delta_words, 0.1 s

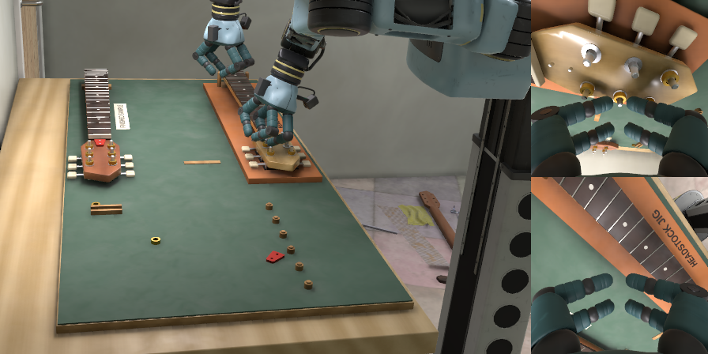R -63 472 1614, 0 100 0, 84 0 -54, 13, tips 19 -15 109, 19 15 109, -19 14 109, -19 -14 109. L 18 515 1333, -33 93 -18, 49 0 -87, 13, tips 19 15 109, 19 -15 109, -19 -14 109, -19 14 109. Base. Camera 574, 3 40 92, 100 -7 0

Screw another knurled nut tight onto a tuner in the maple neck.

R right 0 close 1t500500500i500500500m500500500r500500500 L right 4 up 1 near 5 ccw 15 open 1t500499500i500499500m500500500r500500500 B500500500
